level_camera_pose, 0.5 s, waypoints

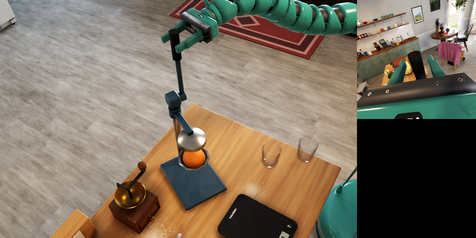R -70 584 797, -79 12 -60, -61 3 80, 55. Camera 1142, -7 75 66, 100 9 0
R482646449421512440439503580055

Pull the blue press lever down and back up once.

R482646450421512440440503580022
